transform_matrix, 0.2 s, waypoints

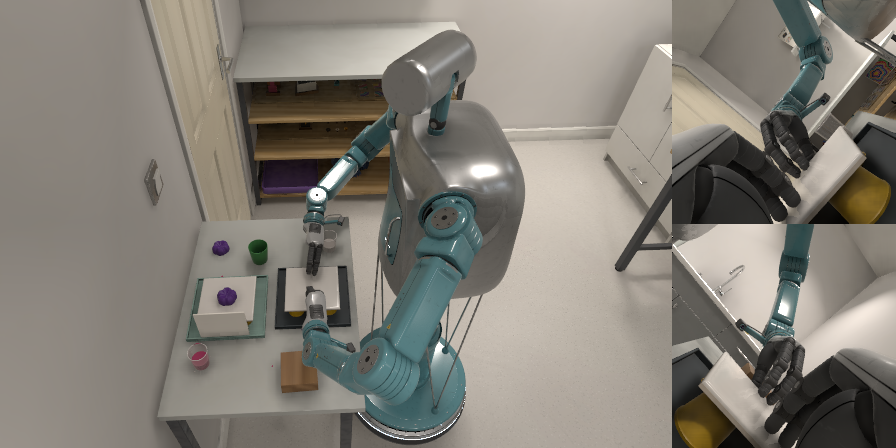R 341 -4 51, 17 62 -77, 1 78 63, 20, tips 15 23 125, 22 59 126, 4 57 124. L 342 118 48, 17 -61 -77, 1 78 -62, 21, tips 15 -26 125, 20 -62 125, 4 -61 125. Base. Camera 311 892 1118, -3 -71 -70, -100 5 -1
right matrix: -0.985 0.008 0.170 0.341 0.112 0.779 0.617 -0.004 -0.127 0.627 -0.769 0.051; gripper: 0.020; thumb: 0.015 0.023 0.125; index: 0.022 0.059 0.126; middle: 0.004 0.057 0.124
left matrix: -0.986 0.005 0.169 0.342 -0.101 0.782 -0.615 0.118 -0.135 -0.623 -0.771 0.048; gripper: 0.021; thumb: 0.015 -0.026 0.125; index: 0.020 -0.062 0.125; middle: 0.004 -0.061 0.125
base: 0.000 0.000 0.000

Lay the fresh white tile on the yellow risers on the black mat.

right matrix: -0.985 0.008 0.171 0.341 0.112 0.787 0.607 -0.005 -0.129 0.617 -0.776 0.047; gripper: 0.024; thumb: 0.015 0.021 0.125; index: 0.021 0.061 0.125; middle: 0.005 0.060 0.124
left matrix: -0.985 0.005 0.170 0.342 -0.100 0.791 -0.604 0.120 -0.137 -0.612 -0.779 0.045; gripper: 0.025; thumb: 0.015 -0.024 0.124; index: 0.020 -0.065 0.125; middle: 0.004 -0.064 0.125
